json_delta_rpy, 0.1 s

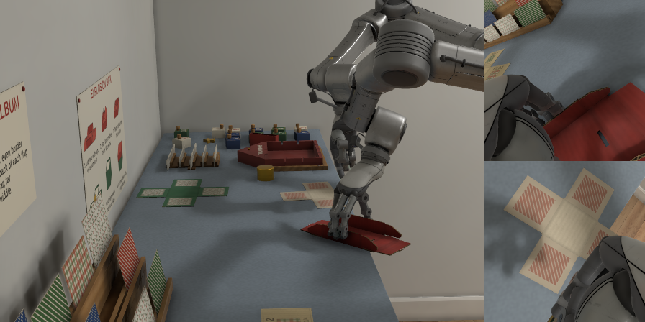R 528 -183 91, -2 66 -75, 1 -75 -66, 0, tips 22 47 87, 19 51 134, 7 47 80, -11 43 72. L 533 16 29, 0 0 -100, -71 -70 0, 101, tips 9 7 134, 25 -109 136, 7 -112 135, -11 -110 131. Base. Camera 737 1537 591, 2 -97 -26, -100 -2 -3

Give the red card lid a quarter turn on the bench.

{"left": {"position": {"x": -0.5, "y": -0.2, "z": 0.0}, "rotation": {"roll": 0.1, "pitch": 0.1, "yaw": -6.7}, "grip": 0.94}}
